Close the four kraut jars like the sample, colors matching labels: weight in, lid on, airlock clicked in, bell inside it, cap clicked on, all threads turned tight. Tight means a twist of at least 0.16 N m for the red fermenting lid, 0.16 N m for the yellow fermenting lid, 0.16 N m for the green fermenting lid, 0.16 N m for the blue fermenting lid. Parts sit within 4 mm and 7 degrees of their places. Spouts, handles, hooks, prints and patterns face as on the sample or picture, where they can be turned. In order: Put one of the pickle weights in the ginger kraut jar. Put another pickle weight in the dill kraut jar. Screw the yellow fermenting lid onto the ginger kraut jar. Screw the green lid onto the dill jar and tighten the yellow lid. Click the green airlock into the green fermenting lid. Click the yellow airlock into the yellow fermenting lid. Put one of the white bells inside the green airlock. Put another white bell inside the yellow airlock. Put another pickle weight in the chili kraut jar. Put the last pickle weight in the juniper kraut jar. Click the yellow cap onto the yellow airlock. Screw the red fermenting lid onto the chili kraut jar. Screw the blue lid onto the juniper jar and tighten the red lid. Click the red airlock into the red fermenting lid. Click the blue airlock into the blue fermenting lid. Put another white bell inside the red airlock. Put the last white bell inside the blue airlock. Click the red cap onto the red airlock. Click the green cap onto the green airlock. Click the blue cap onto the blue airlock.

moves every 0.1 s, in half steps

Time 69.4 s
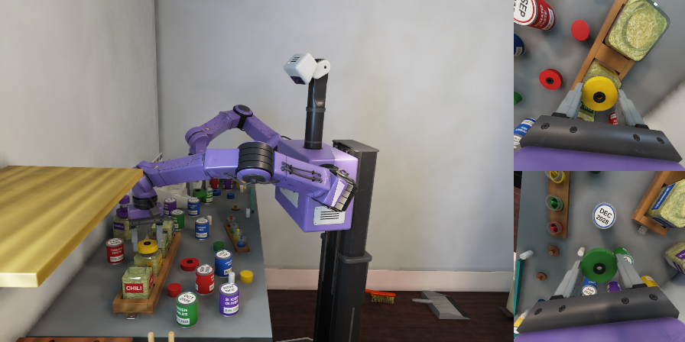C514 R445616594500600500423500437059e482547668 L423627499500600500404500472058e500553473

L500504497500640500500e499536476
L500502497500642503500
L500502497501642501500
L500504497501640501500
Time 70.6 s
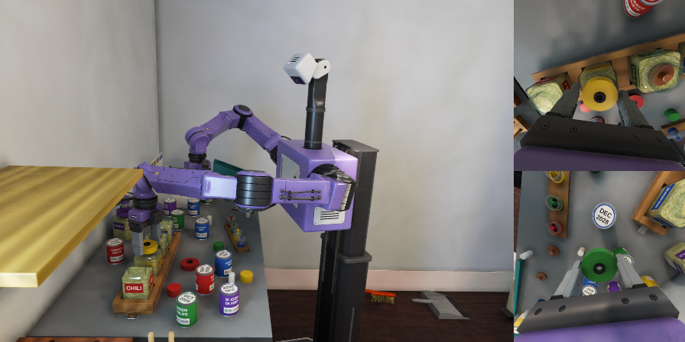C514 R445616594500600500423500437059e482547668 L423628498500600500541500591068e500568465

L500500500
hold
hold
hold
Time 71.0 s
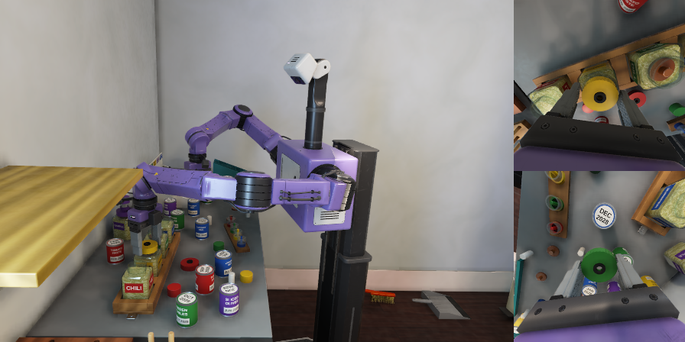C514 R445616594500600500423500437059e482547668 L423628498501600500545500589068e500568465

hold
L500498500500472500500
L500496500500440500500
L500496500499404501500e501478504
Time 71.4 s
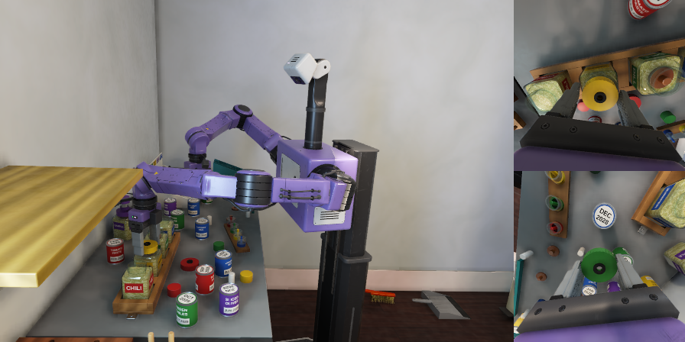C514 R445616594500600500423500437059e482547668 L423628498501600500526500596068e500567466

L500498500499378501500
L501498501500362500500
L500498500500356500500e502470511
L500498500500356500500
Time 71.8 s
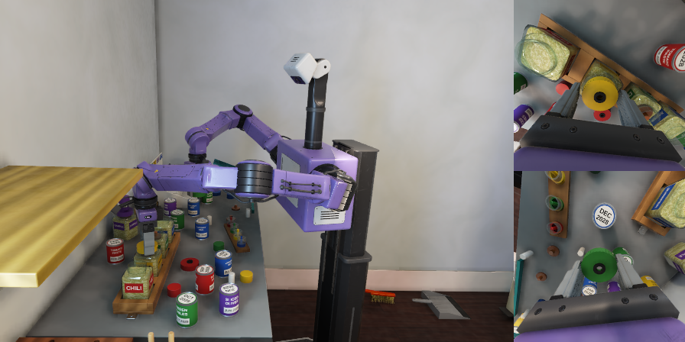C514 R445617594500600500423500437059e482547668 L423628498500600500449500586068e500562467

L500498500500356500500
L500498500500354500500e501468516
L500500500500358500500
L500500500500374500500
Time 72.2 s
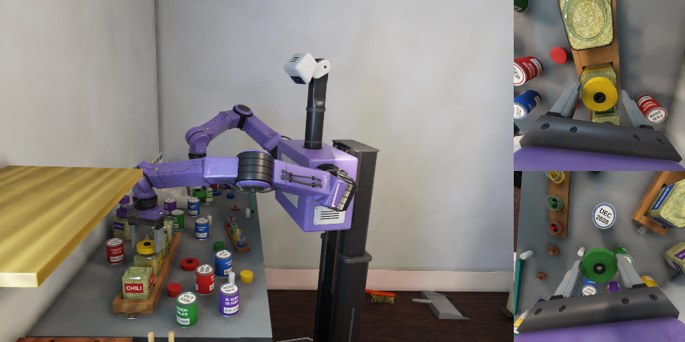C514 R445616594500600500423500437059e482547668 L423628499500600500402500519068e500557470

L500500500500396500484
L500500500500434500500
hold
L500500500500490500500
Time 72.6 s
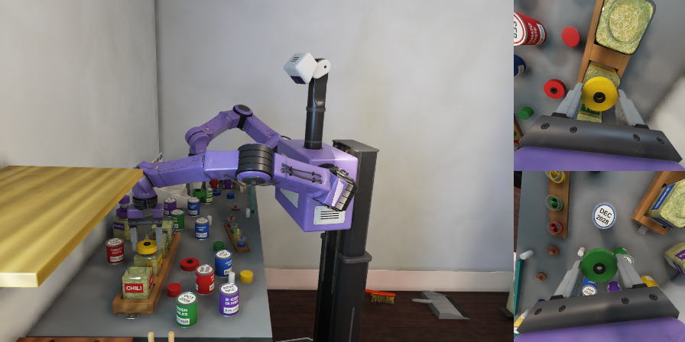C514 R445616594500600500423500437059e482547668 L423628499500600500402500482058e500553472

L500500500500502500493
L500502500500530500504
L500502500500562500500e499520487
L500502500500598500500
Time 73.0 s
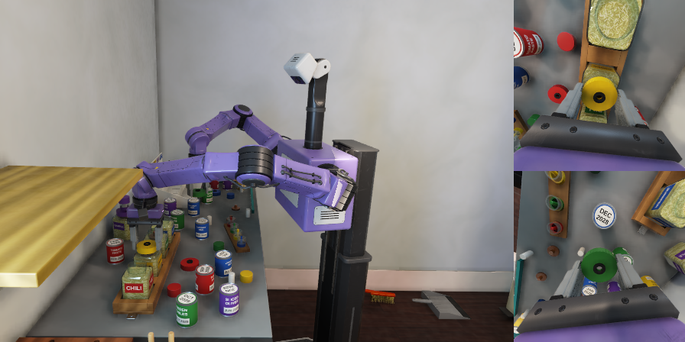C514 R445616594500600500423500437059e482547668 L423628499500600500400500503058e500554472

L500502500500622500500
L501502499500636500500e501532480
L501502499500640500500
L501504499500642500500
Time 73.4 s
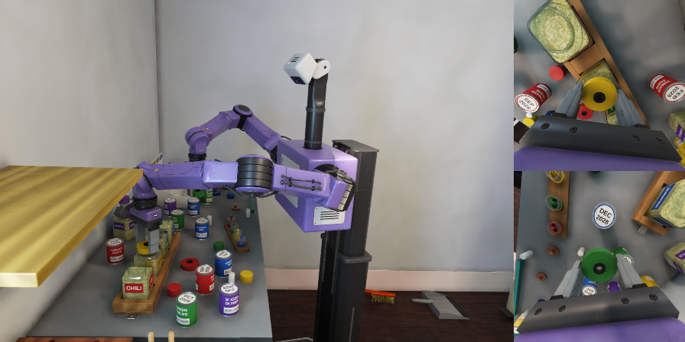C514 R445617594500600500423500437059e482547668 L423628499500600500431500573058e500559469

L501504499500642500500e499536484
L501504499500642500500
L501504499500640500500
L501502499500628500500e499532490
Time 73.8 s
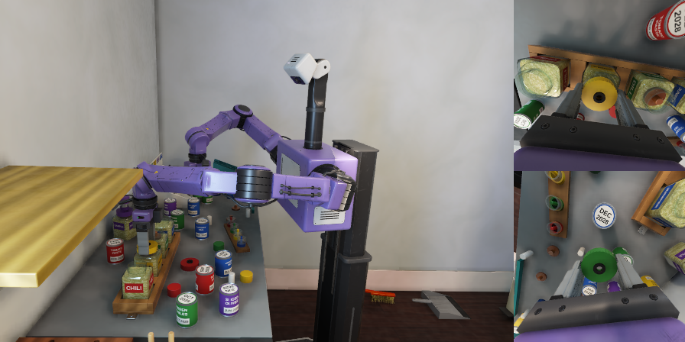C514 R445616594500600500423500437059e482547668 L423628499500600500508500600058e500565466

L501502499500614500500
L501502499500596500500
L501502499500582500500
L501502499500566500500
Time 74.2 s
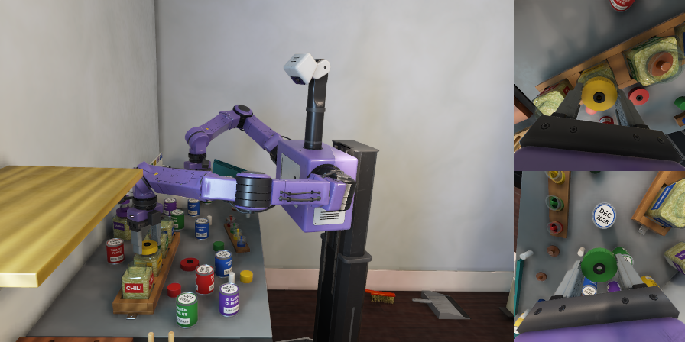C514 R445616594500600500423500437059e482548668 L423628499500600500558500581059e500569465

L501502499500554500500e503518494
L501502499500538500500
hold
hold
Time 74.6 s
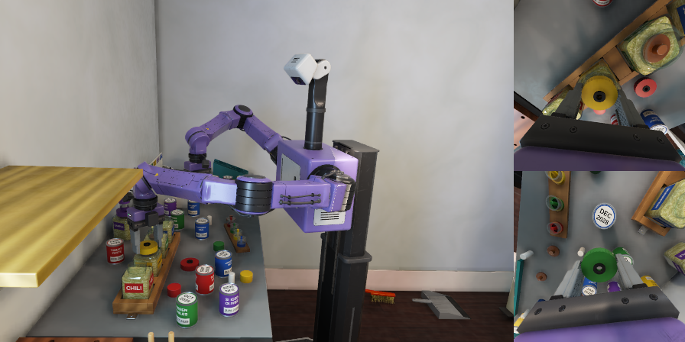C514 R445616594500600500423500437059e482548668 L423628498500600500572500569059e500571465

hold
hold
L500500500500502500510
L501500499500502500511
hold
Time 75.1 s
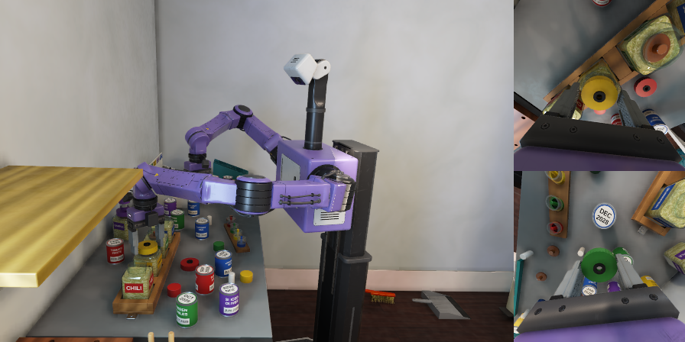C514 R445616594500600500423500437059e482548668 L423628498500600500573500569070e500571465

R500500497 L501496499
R496500484500496500500 L500488500
R490500466500490500500 L499476501
R478502438500480500500 L501460501
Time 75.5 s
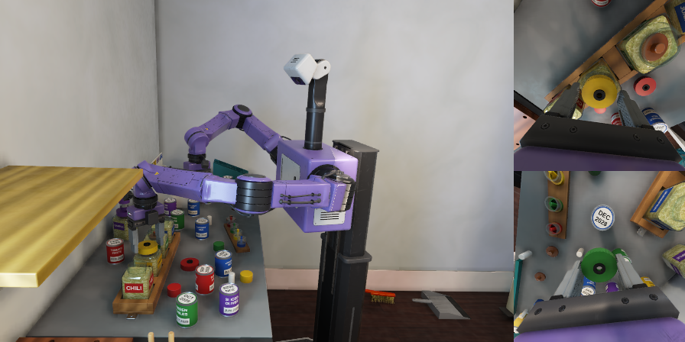C514 R444616592500600500424500435059e481547666 L423626499500600500573500568070e500570465

R469502411500470500500 L508448500500498500500
R463502392499460501500 L534448496500494500500
R462502380499454501500 L564456492500488500500
R461502375499450501500 L594472489500482500500e562476432
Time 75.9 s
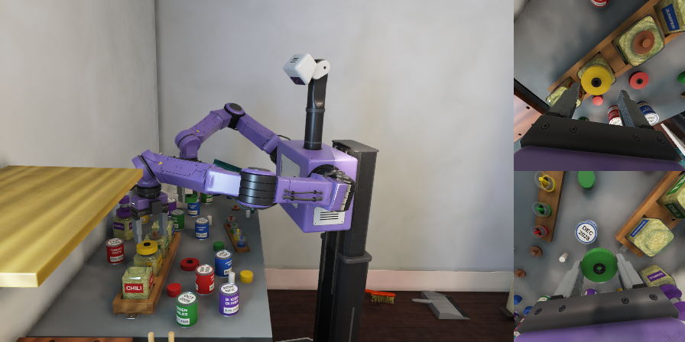C514 R438617576501600501439501421059e472544650 L428618498500600500571500570070e504565461

R459502374499446501500 L611486490501478499500
R459502374499444501500 L619496487501476499500
R459502374497444500500 L622498488501474499500
R458502375497446500500 L624500489500474497500
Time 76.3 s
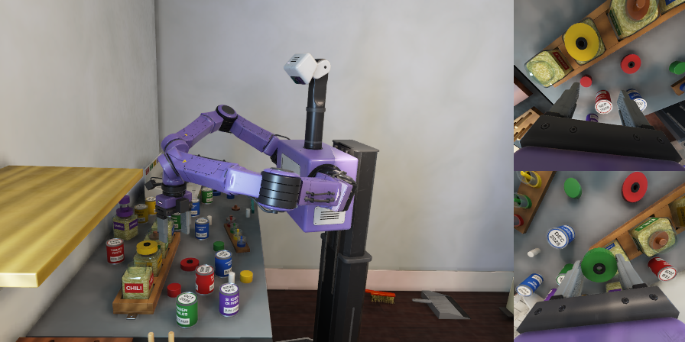C514 R431617555501600501467501406059e466546629 L447616496499600500561500579070e517562449

R458502375497448500500 L622500490500474497500e586498445
R461502381499452501500 L616502490500478497500
R463502390497460503500 L606502491500480497500
R471500413497470503500 L584500493500486497500
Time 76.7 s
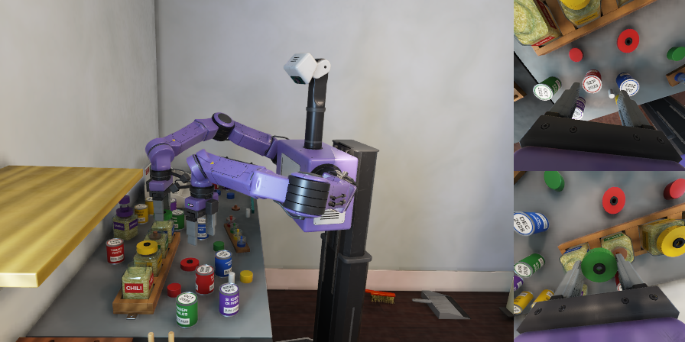C514 R424618534501600501495501400059e465552607 L466616494499600500549500587070e531561440

R478500438499480501500 L561500495500490497500
R487500466 L534500498
hold
R497500497499498501500 L504500502
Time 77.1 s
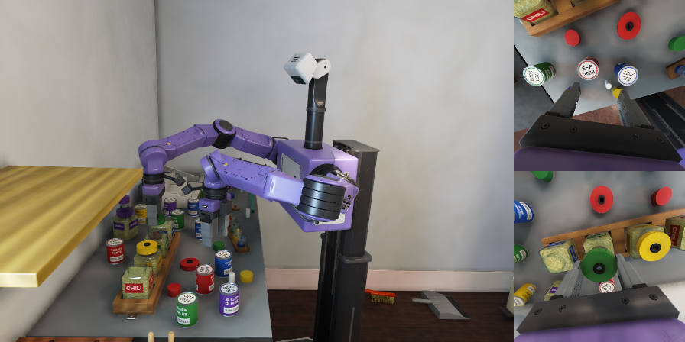C514 R421618526501600500503500400059e467556596 L474616493500600500546500589070e537562438

L501500501500500500500
R500498500
hold
R500508500
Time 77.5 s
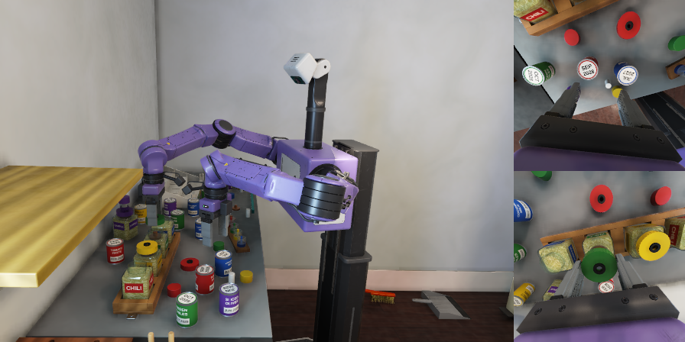C514 R421618526500600500504500400059e467556597 L474616493500600500546500589070e537562438

R497522500
R496534501
R497540500
R499538501
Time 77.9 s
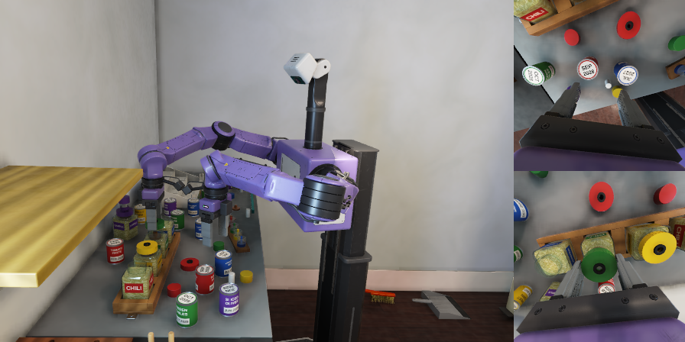C514 R421622526500600500504500400059e466558597 L474616493500600500546500589070e537562438

R501534501
R500524500501516501500
R500514500501542501500
R500506500500576500500
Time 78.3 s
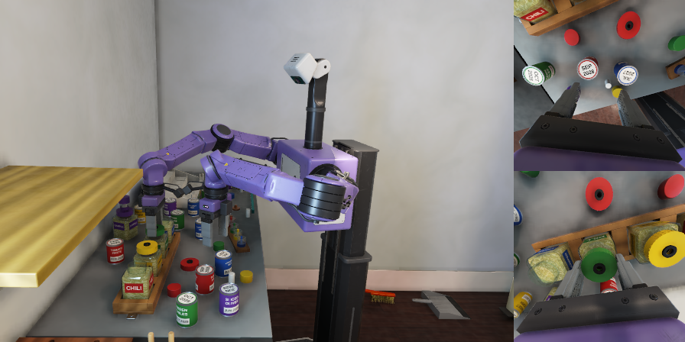C514 R421627526500600500495500400059e465560597 L474616493500600500546500589070e537562438

R500504500500606500500
R500504500500628500500
R500504500500638500500
R500504500500642500500
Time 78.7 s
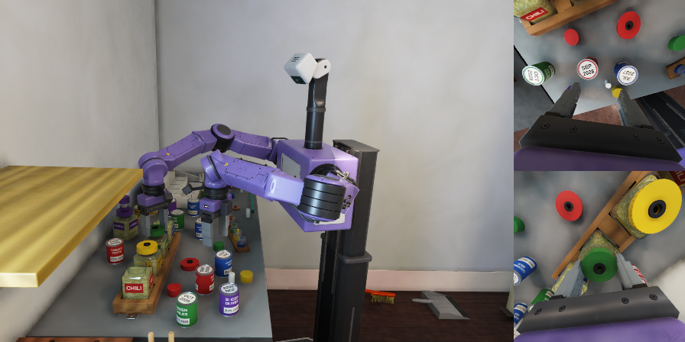C514 R421627526500600500433500426059e465560597 L474616493500600500546500589070e537562438

R500504500499642499500
R500504500500642500500
R500504500500644500500e503496497
R500504500500644500500
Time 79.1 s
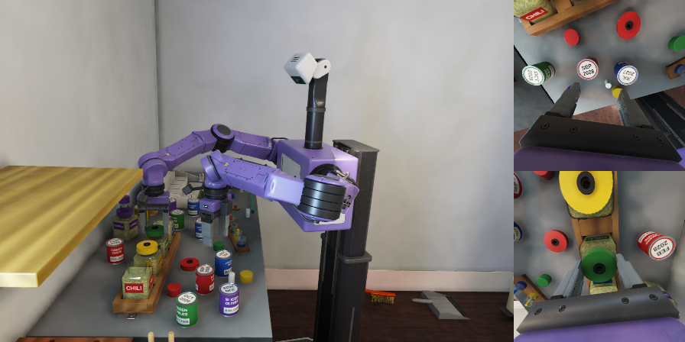C514 R421627526500600500400500500059e465560596 L474616493500600500546500589070e537562438

R500504500500644500500
R500504500500642500500
R500504500500642500500
R500504500500642500500
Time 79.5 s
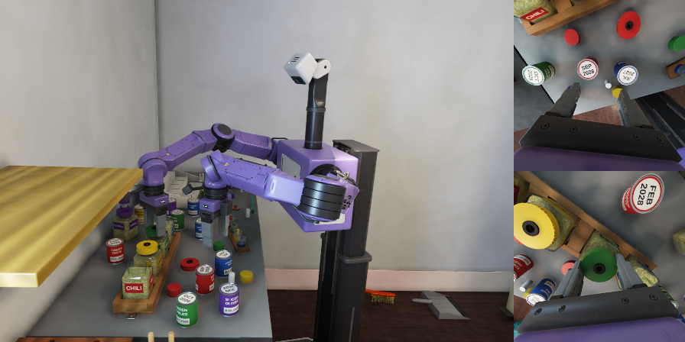C514 R421627526500600500433500574059e466560596 L474616493500600500546500589070e537562438

R500504500500642500500
R500504500500642500500
R500504500500642500500e504492496
R500504500500644500500
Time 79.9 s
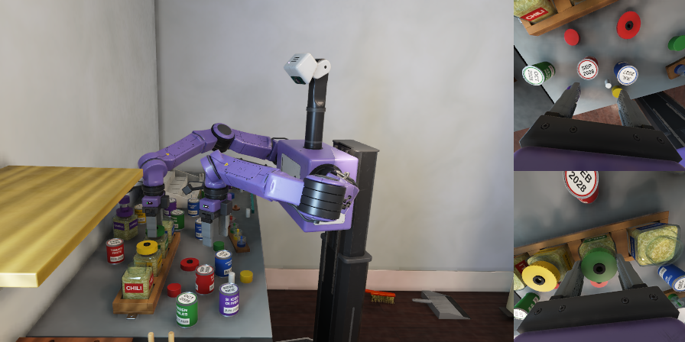C514 R421627526500600500510500599059e466559596 L474616493500600500546500589070e537562438

R500504500500644500500
R499504501500644500500
R499504501500642500500
R499504501500642500500
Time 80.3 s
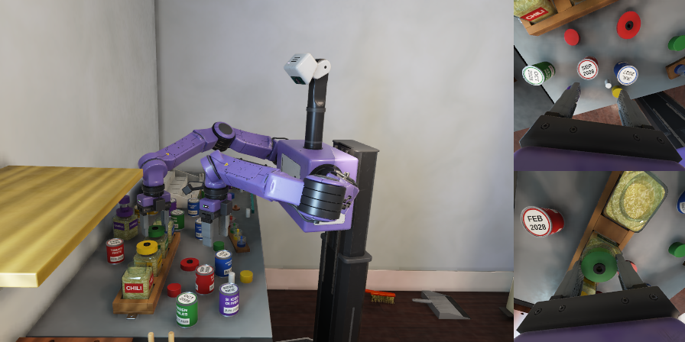C514 R421628526500600500581500558059e466558596 L474616493500600500546500589070e537562438

R500504500501642499500
R500504500501642499500
R500504500500644500500
R500504500500634500500
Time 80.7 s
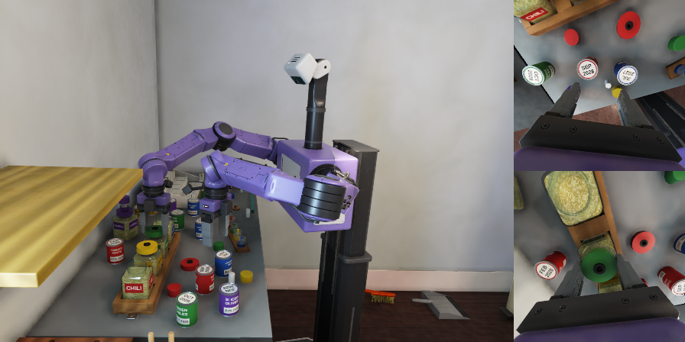C514 R421628526500600500598500479059e467558595 L474616493500600500546500589070e537562438

R500504500501616499500
R500504500501584499510
hold
R500502500500520500500
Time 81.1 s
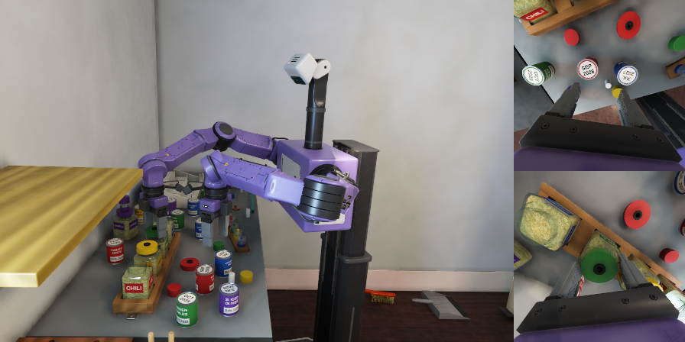C514 R421628526500600500572500431069e467558595 L474616493500600500546500589070e537562438

hold
hold
hold
hold
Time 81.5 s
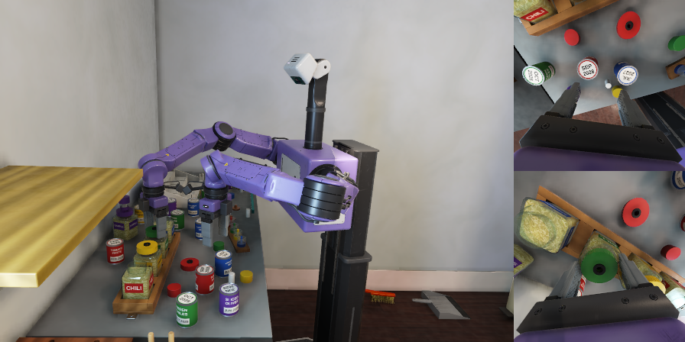C514 R421628526500600500570500429069e467558595 L474616493500600500546500589070e537562438

R500498500500472500500
R500496500500442500500
R500496500500406500500
R500498500500384500500
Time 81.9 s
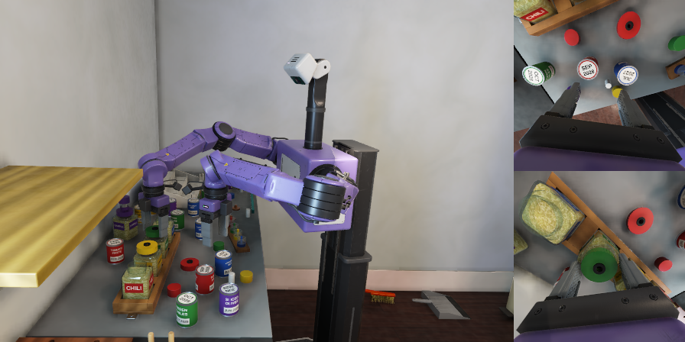C514 R421628526500600500587500451069e467558595 L474616493500600500546500589070e537562438

R499500501500370500500
R499500501500364500500
R500500500500362500500
R500500500500362500500e501498499
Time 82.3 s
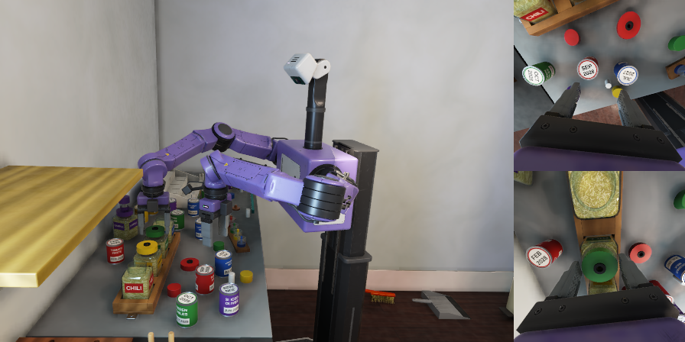C514 R421628526500600500596500526069e466559596 L474616493500600500546500589070e537562438

R501500501500362500500
R500498500500360500500
R500500500500360500500
R500500500500362500500
